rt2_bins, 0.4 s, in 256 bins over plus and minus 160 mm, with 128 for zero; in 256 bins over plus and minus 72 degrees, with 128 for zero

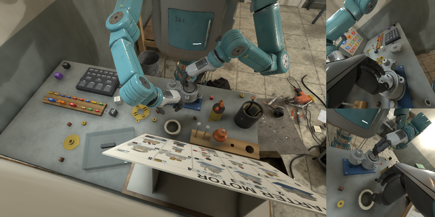R 535 5 132, 0 0 -100, -63 78 0, 35, tips 15 22 124, 21 72 125, 4 72 125. L 383 65 137, -6 -6 -100, -47 88 -3, 24, tips 15 -29 124, 24 -66 125, 7 -69 125. Base. Camera 847 83 668, -49 -16 -85, -26 97 -4

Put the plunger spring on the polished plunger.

0 128 128 128 128 128 128 160 128 128 128 128 128 128 128 128 128 80 148 134 129 124 86 181 127 134 129 129 125 129 128 127 129 128 128 128
